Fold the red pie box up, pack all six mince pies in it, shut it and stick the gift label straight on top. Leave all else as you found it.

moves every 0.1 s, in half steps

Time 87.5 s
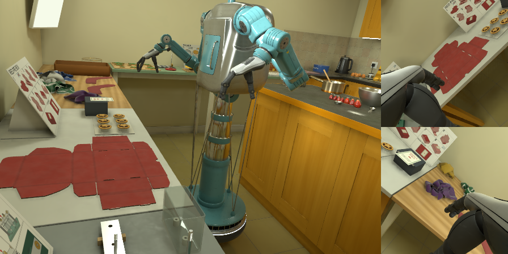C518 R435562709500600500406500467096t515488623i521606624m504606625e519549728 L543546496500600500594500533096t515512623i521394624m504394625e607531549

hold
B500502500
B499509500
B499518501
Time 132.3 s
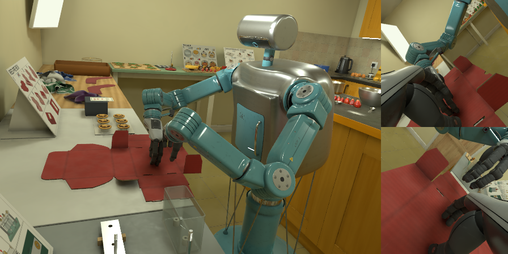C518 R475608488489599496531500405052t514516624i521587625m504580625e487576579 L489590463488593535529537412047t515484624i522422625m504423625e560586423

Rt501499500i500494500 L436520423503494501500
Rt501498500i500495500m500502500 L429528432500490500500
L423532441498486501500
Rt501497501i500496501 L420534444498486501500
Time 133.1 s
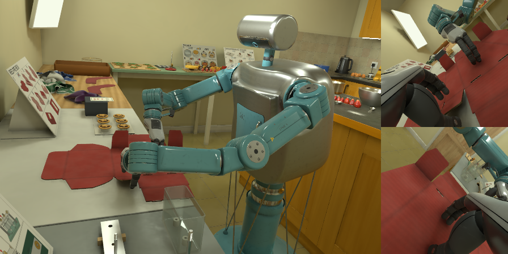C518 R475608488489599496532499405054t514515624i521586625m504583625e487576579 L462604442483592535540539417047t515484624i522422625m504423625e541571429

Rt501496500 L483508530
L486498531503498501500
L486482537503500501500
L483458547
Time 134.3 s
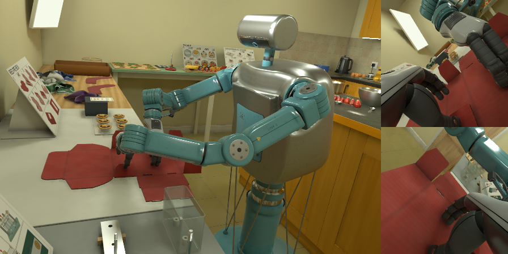C518 R475608488489599496532499405055t514515624i520586625m504583625e487576578 L451603472482591536540541418046t515483624i522422625m504423625e536575442

L497498499497500499500t500499500
L500460494494500496500
L503428484490500495500t500495500i500505500m500505500
L511426477485502495500
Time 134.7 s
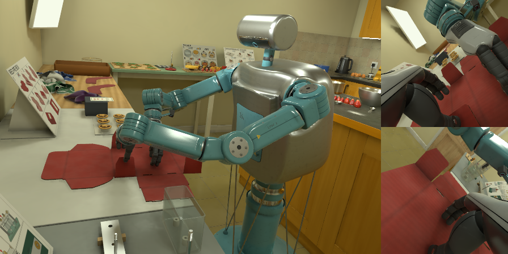C518 R475608488489599496532499405055t514515624i521586625m504583625e487576578 L452595471484593532541536416044t515482624i522423625m504423625e535572440

L514448474481504494500m500505500
L515468471475508494500t500496500i500505500m500505500
L516484473471510496500t501492498i499506499m500503499
L517490470471510496500t500499500i500502500m500502500
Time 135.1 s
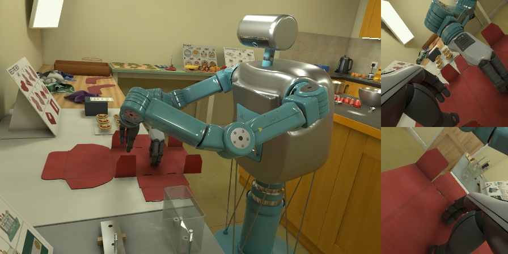C518 R475608488489599496532499405055t514515624i521586625m504583625e487576578 L456587465488598515537519409031t515476624i521430625m504430625e534566437

L519492470468510495500t500494499i500504499m500503499
L519492472468510495500t501486497i500509498m500506499e500472483
L515494477477506496500t500498500i500502500m500501500
L506498487489504498500t500505501i500497501m500498501
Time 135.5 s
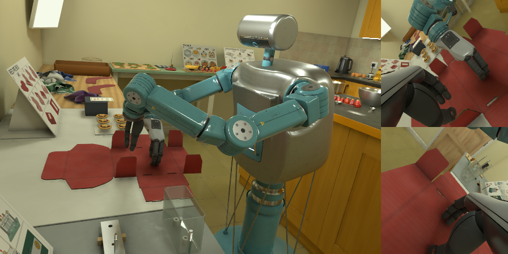C518 R475608488489599496532499405055t514515624i521586625m504583625e487576578 L460585458492600495532498405015t516466622i521437624m504434624e534561433

Lt499510502
L497502499499500498500
hold
L497506499502500499500t500497500i500502500m500503500
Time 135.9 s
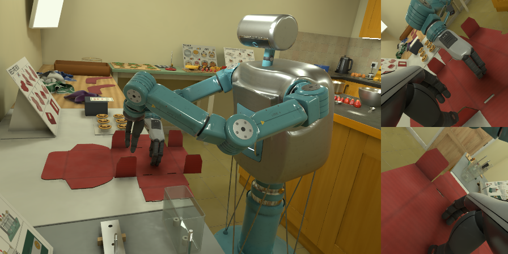C518 R475608488489599496532499405055t514515624i521586625m504583625e487576578 L461585458492599493531496405029t515475624i521431625m504431625e534560433

L496526495507500502500i500501500m500501500
L496548489512500504500t501491498i500505499m500503499
L497558486514500503500t500499500i500501500m500501500
L495556487514500503500t500494499i500504499m500503499
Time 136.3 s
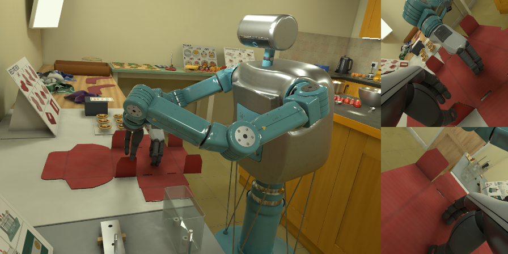C518 R475608488489599496532499405055t514515624i521586625m504583625e487576578 L461593456490600501531504405020t516469623i521435625m504433625e536565433

L495536493t499503501i500500501m500501500
L497516497503500501500t500498500i500502500m500501500
Lt500503501i500499501
Lt500500501i500502500m500502500
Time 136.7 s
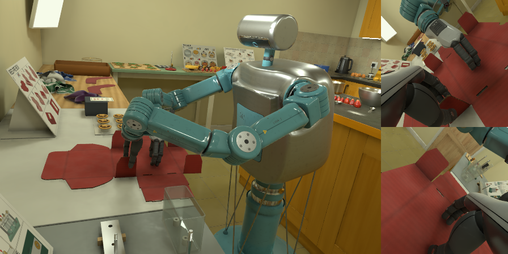C518 R475608488489599496532499405055t514515624i521586625m504583625e487576578 L460597455489599504531508405020t515470624i521435625m504435625e537568433

Lt500497500i500504500m500505500
Lt500495500i500505500
Lt500495500i500505500m500504500
Lt500496500i500505500m500505500
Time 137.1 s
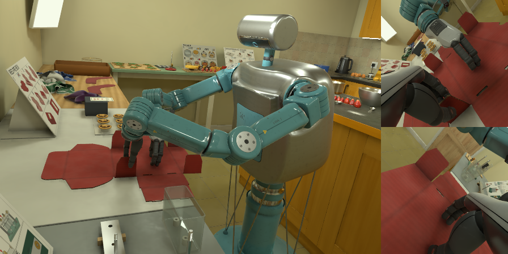C518 R475608488489599496532499405055t514515624i521586625m504583625e487576578 L460597455489599504531507405011t515466624i521441625m504440625e537568433

Lt500496500i500505500
Lt500496500i500505500m500505500
Lt500496500i500506500m500505500
Lt500496500i500506500m500505500
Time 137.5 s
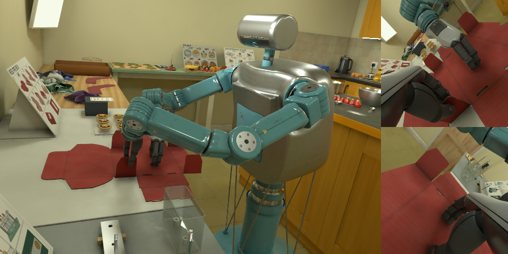C518 R475608488489599496532499405055t514515624i521586625m504583625e487576578 L460597455489599504531507405001t515462625i521446626m504446625e537568433

Lt500498500i500502500m500503500
Lt500493498i499505498m500501499
Lt501486494i499509495m500502497
L501502502t502480492i499510495m500504497
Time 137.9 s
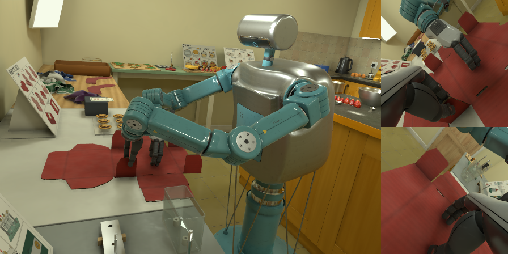C518 R475608488489599496532499405055t514515624i521586625m504583625e487576578 L460597455489599504531507405000t515461624i521448626m504447624e537568433

L510502511490498497500
L524502519483496493500t502481493i499513494m501506498
L536506523483496493500
L542512523489494493500t504482493
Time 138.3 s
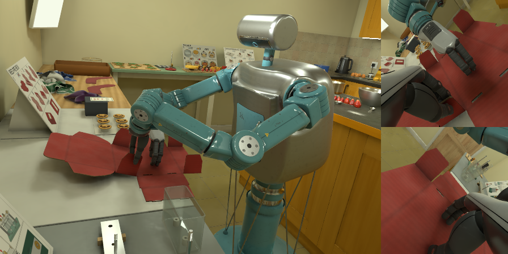C518 R475608488490599496532499405055t514515624i521586625m504583625e487576578 L464596458491599495533498406000t512460624i522448625m505447625e540570431

L546522522496494495500
L547532517501496497500
L543542512506496498500t507481493
L535548509506498498500
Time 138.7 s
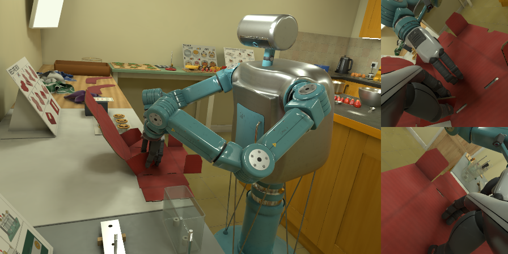C518 R475608488489599496532499405055t514515624i521586625m504583625e487576578 L474601462491599494538498407000t513460624i523448625m505447625e547578428

L523548504506502498500
L511546502504508499500t507481493
L504544501501510497500
L502540499501510497500
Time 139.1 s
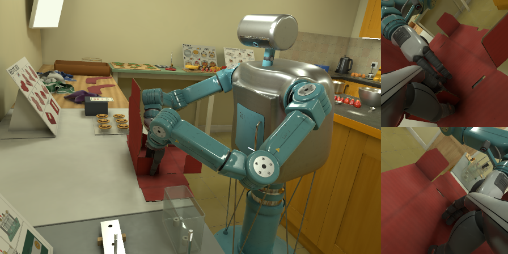C518 R475608488489599496532499405055t514515624i520586625m504583625e487576578 L476607463490599497533501406000t515461624i523449625m505448624e551582427

L501532497
Lt502481492i497512495
hold
hold
L499532496
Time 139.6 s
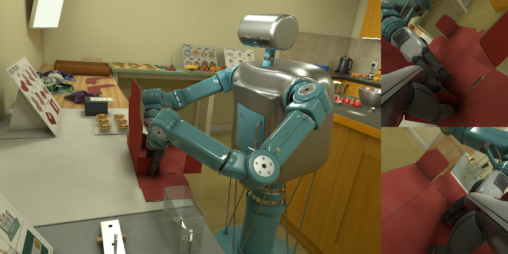C518 R475608488489599496531499405055t514515624i520586625m504583625e487576578 L477607463490599498531501405000t514461624i522449625m505449624e551582428

R500510513501502497500
R509474520496502495500t501495501i501498501m500501500
R524454525487506492500t502494500i501499500m500502500e497496544
R537456525475510490500t501496500m500503500
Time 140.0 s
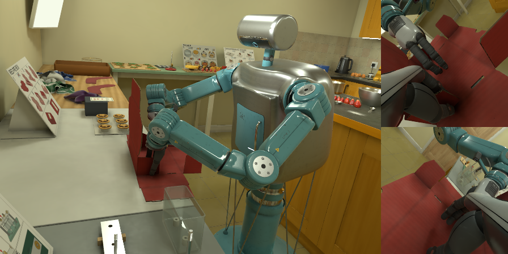C518 R478603491492599492529494405058t515511624i521584626m504583625e486576584 L477607463490599498531501405000t514461624i522449625m505449624e551582428

R544476529469514486500m500502500
R549484529469514484500t500499500
R549486529469514484500
R549490529467514486500
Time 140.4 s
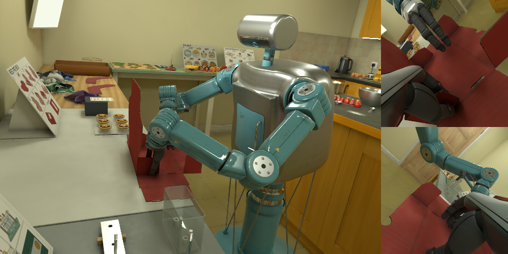C518 R490597497500594467516467407062t515509624i521585625m504585625e493583599 L477607463490599498531501405000t514461624i522449625m505449624e551582428

R551496530470516488500t500503500i500498500m500499500
R560502531477514489500t500510500i500493500m500497500
R570514534485514493500t500503500i500498500m500499500
R578530540492514496500t500510500i500493500m500496500
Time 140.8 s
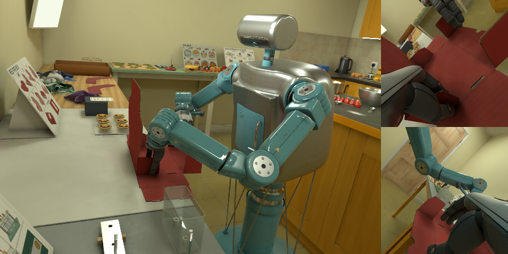C518 R504598504501588453503453412053t515514624i521581625m504583625e505590614 L477607463490599498531501405000t514461624i522449625m505449624e551582428

R561550533499520498500t500497500i500502500m500499500
R521570516501528497500
R480564499499534498500i500503500
R451536488500534500500
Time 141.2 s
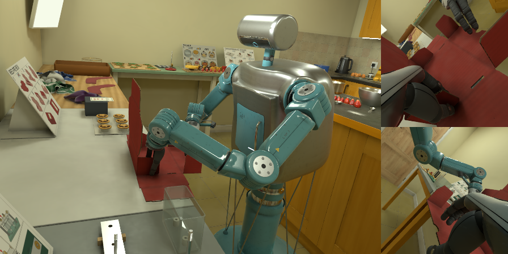C518 R507610507492588453484452414055t515512624i521582625m504582625e520599620 L477607463490599498531501405000t514461624i522449625m505449624e551582428

R449494482500528500500
R465456479502520499500
R476436470501516502500t498502500
R479434459501516502500
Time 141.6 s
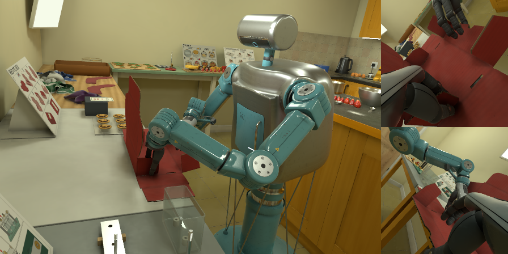C518 R501603504486588455472453416061t518506624i521582625m504582625e521604610 L476607463490599498531502405000t514462624i521449625m505449624e551582428

R471442451500518500500t496507500
R463454445500522500500t496510500
R459468445501522502500t496513500
R466478453501518502500t497513500
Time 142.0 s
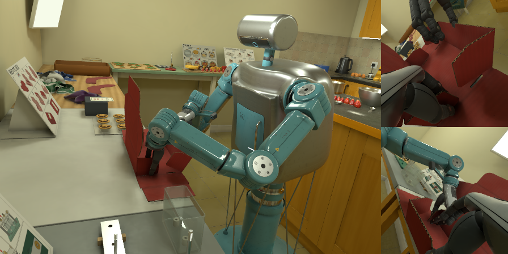C518 R494593493479588458458453422062t515506624i521582625m504582625e517607591 L476607463490599498531502405000t514462624i521449625m505450624e551582428

R475488466501510502500t498513500
Rt498513500
Rt499512500
R495500498500500500500t499510500
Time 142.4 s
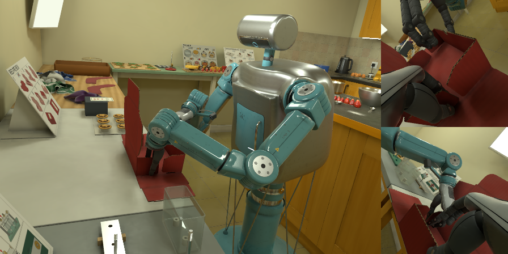C518 R492592490477588459456453424056t514512625i521582625m504582625e516606585 L476607463490599498531502405000t514462624i521449625m505449624e551582428

hold
hold
hold
R493500498501496502500 L505532496493498509500
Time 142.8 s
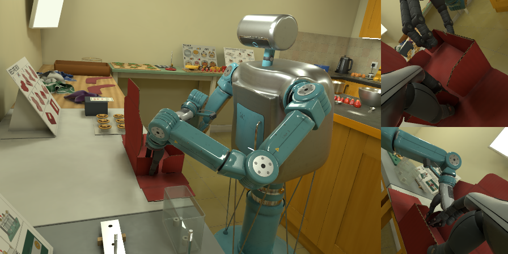C518 R491592490477588459456453424054t514513625i521582625m504582625e516606585 L476607463489599498532501405000t514462624i521449625m505449624e551582428

R489500500501492502500t499506499 L506532498487496522500
R487500500500492500500 L508534497485496529500
R485500501500492500500t499505499 L505534496486496531500
Rt499504499 L504534494485494529500
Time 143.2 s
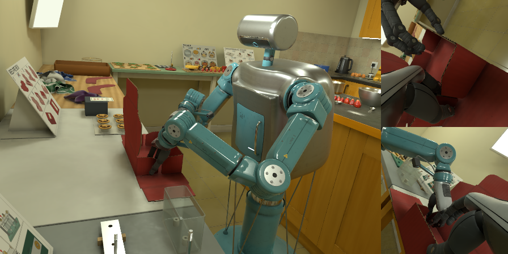C518 R490592491479588458459453422053t516515624i521582625m504582625e514605587 L476607464467594489535501406000t513463624i521451624m505450624e559587425

Rt498503499 L504536494483494530500
Rt497502499 L502536495483494530500
Rt497501499 L502536493483494530500
Rt497501500 L502536493485494529500
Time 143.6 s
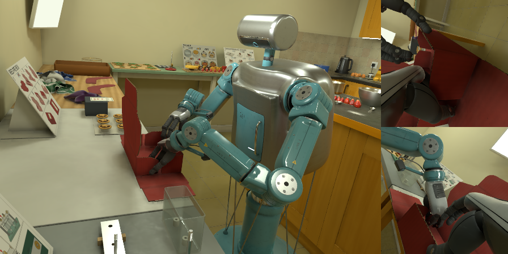C518 R490591491479588457460453422054t516514624i521582625m504582625e514605587 L477607464447582478539500408000t513464625i521452624m505450624e568592424

Rt497501500 L502536493485494529500
Rt496501500 L500536494485494529500
L500534494484494527500
L500532494489496517500
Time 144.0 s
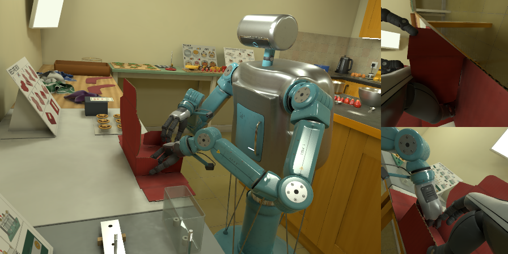C518 R490591491479588457460453422055t515512624i521582625m504582625e514605587 L477607464432567470542501409000t513464625i521453624m505450624e577597425

Rt497501500
hold
hold
hold
R500502523498484501500t499501500i500499500m500499500
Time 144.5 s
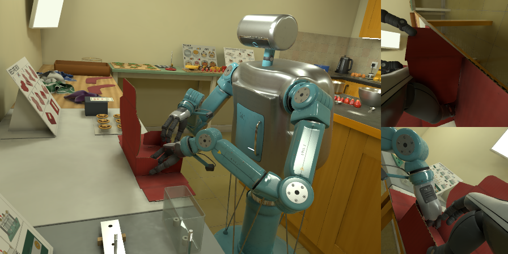C518 R490591490479588457460453422056t515512624i521582625m504582625e513605587 L477607464431565469543501410000t514464625i521452624m505450624e578597425

R503500548494470502500t499502500
R498498560492464503500t501501500
R491498558492466503500t501500500
R481500564494472500500
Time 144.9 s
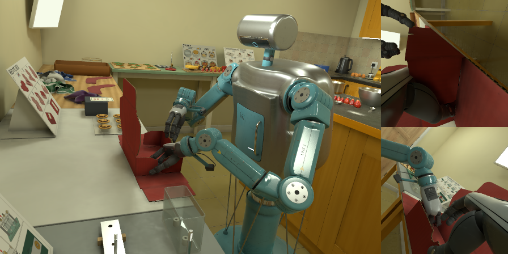C518 R490591501488586450480448417054t514513624i521581625m504582625e510598607 L477607464431565469543501410000t514464625i521452624m505450624e578597425

R472500576494478500500t501499500
R465498585496484499500
R460498589496492499500e520438595
R459500592496494499500e530442583
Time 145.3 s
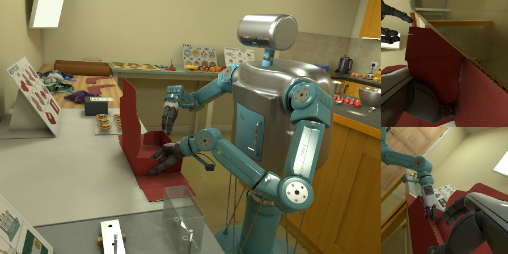C518 R483590519493583445490445417054t515512624i521581625m504581625e511585629 L477607464431565469543501410000t514464625i521452624m505450624e578598425

R457502592497494499500e534448571
R457510592497496499500e539462554
R460526585496498499500
R471556566497504499500
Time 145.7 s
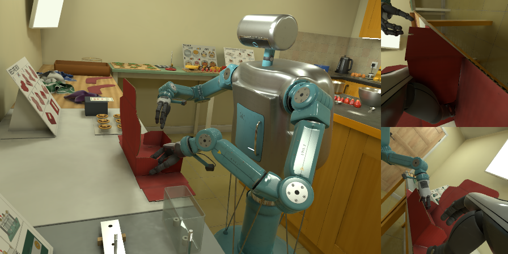C518 R475592538494582442492442419054t515512624i521581625m504581625e520577641 L477607464431565469543501410000t514464625i521452624m505450624e578597425

R478582544500512500500
R477592525502514499500
R471582513502514499500
R458550496
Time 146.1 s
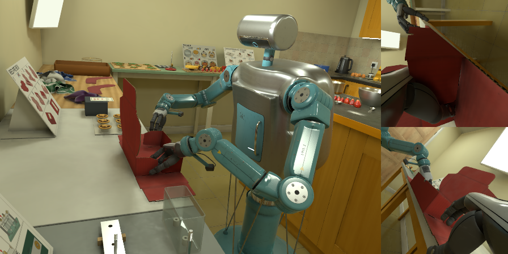C518 R469608545489581443485442420054t515512624i521581625m504581625e528584640 L477607464431565469543501410000t514464625i521452624m505450624e578597425

R449520482
R462504482
R482502492
Rt494504500
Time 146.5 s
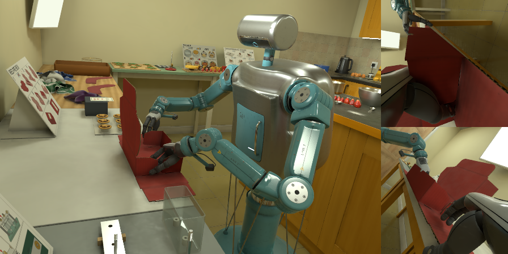C518 R463610543489582443484442420058t521508624i521581625m504581625e523587636 L477607464431565468543501410000t514464625i521452624m505450624e578597425

Rt492505500
Rt491506500
R494484494t490507500
R492448490499496503500t489507500e477474508
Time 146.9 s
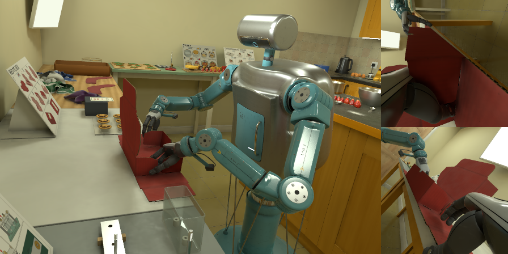C518 R463608543490582444483443420060t520507625i521581625m504581625e523586636 L477607464431565468543501410000t514464625i521452624m505450624e578598425

R489418481497488503500t489509499
R487410471497478503500t488512499
R482420456496472506500t489514499
R479434442496468508500
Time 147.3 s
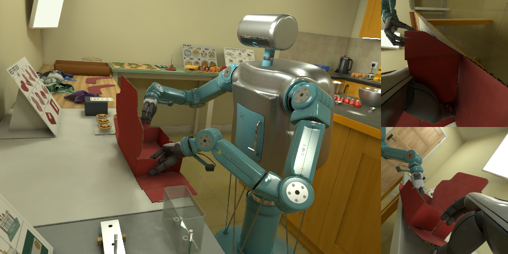C518 R461591536496581441498441420051t509515624i521581625m504581625e513582632 L476607463431565468543501410000t514465625i521452624m505451623e578597425

R471444432496470512500 L499532498
R465454428495472515500t501503500
R468466422494472513500t503501500
R473474418492474513500t504500500
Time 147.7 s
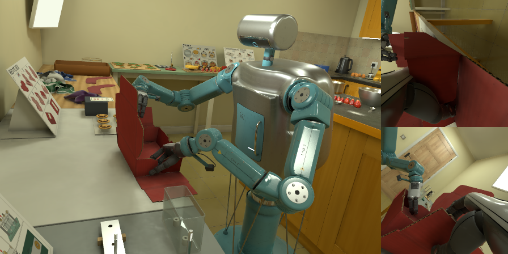C518 R455582520501578437520438424050t510517624i521581625m504581625e498583614 L476607463431565468543501410000t514465625i521452624m505451623e578597425

R484482421492480513500t504500500
R497490429491488512500t504499500
R505500438492496507500
R511514449495500504500t502499500
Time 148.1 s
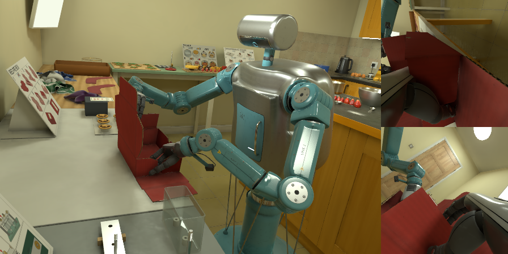C518 R455580507501574433530436429057t514510624i521581625m504581625e493583600 L476607463432565467544501410000t514465625i521453624m505451623e578597425

R509520465499502503500t501504500i500499500
R506520481501502502500t502515500i500495500m500497500
R501516491503500501500t502518500i500494500
R499514498t503516499i500494500
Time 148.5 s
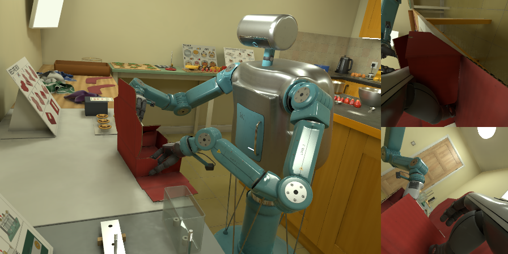C518 R456582504498576435532438428045t513518624i521577625m504579625e493584598 L476607463432566467544500410000t514465625i521453624m505451623e577598426

R498512501502500499500t503512498i500495499m500496499
R497512503503502501500t502511498i500494499m500495499
R498512505504502501500t502510498i500494499m500494499
R498510505504500501500t502509499i500494500m500495500
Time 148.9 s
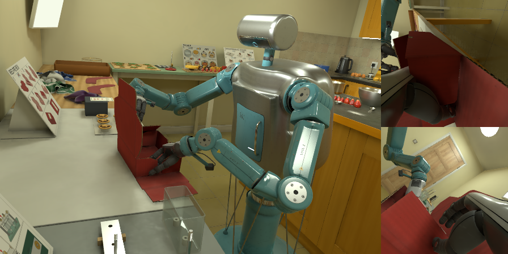C518 R455583505497577436532440426028t514529622i521570624m504574624e493584599 L476607463432566467544500410000t514465625i521453624m505451623e577598426

R497510503505500502500t502509499i500494500m500495500
R497510503t502508498i500494499m500495499
R497510503504502501500t502509498i500493498m500495499
R496512506505502502500t501507498i500492498m500496499
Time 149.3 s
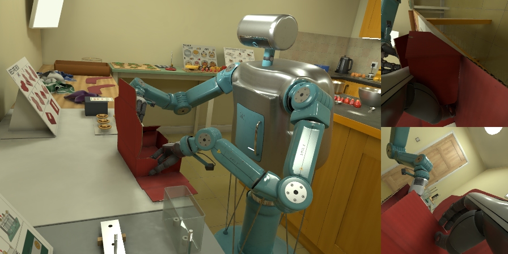C518 R455584506495579439533443425014t516539620i521567624m504568624e493583600 L476607463432566467544500410000t514465625i521453624m505451623e577598426

R494512506505500502500t501506499
R496512506505500502500t501504499i500492498m500498500
R495510504t501504499
R496510506505502502500i499492498
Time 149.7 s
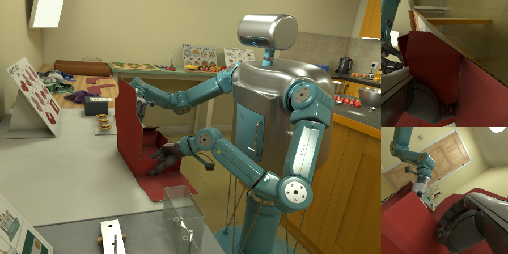C518 R454586507494580440533446423006t516544619i521563624m504565623e493583601 L476607463432566467544500410000t514465625i521453624m505451623e577598426

R496512506t501503499m500499500
R496510506505500502500t501503499i500494498
R495510504t501503499i500494498m500498500
R496506501t501503499m500498499
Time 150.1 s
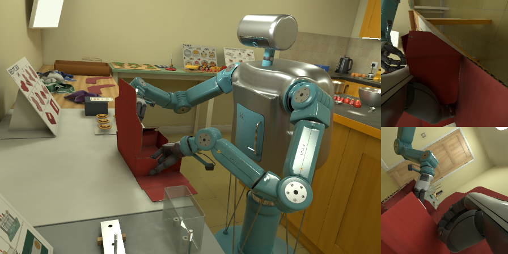C518 R454587509492582443534448422000t517547618i521559622m504564623e493583602 L476607463432566467544500410000t514465625i521453624m505451623e577598426

Rt501503498i500495498
Rt501504498
Rt501504498i500495498
Rt498486507i500509503m500502503
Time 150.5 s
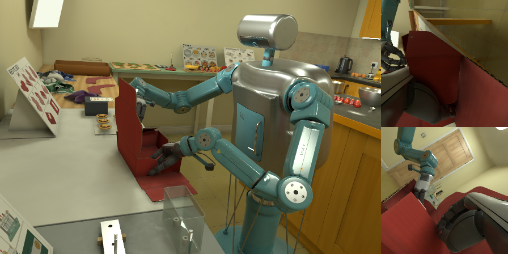C518 R454587509492582443534448422000t517548618i521558622m504563623e493583602 L476607463432566467544500410000t514465625i521453624m505451623e577598426

Rm500500503
Rm500499502
Rt500494502i500503501
Rt502511496i500490498m500496498
